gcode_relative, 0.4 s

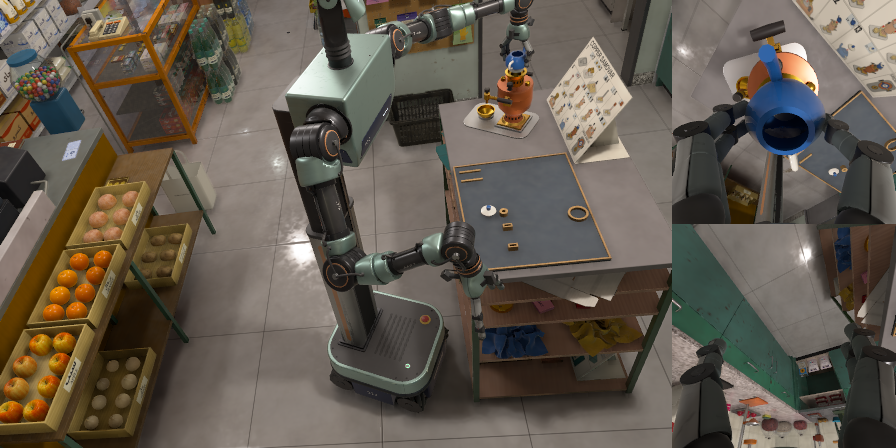R 520 -348 1144, 29 0 -96, 0 100 0, 126, tips 0 -75 146, 12 74 147, -12 74 147. L 364 758 1156, 0 0 -100, 87 -49 0, 74, tips 0 47 146, 12 -44 147, -12 -44 147. Base. Camera 682 -1104 2268, -41 58 -70, 90 40 -19

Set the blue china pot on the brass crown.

T2 G91 G1 X-1.6 Y3.3 Z-2.5 A0.1 B-0.3 C1.5 S58.7
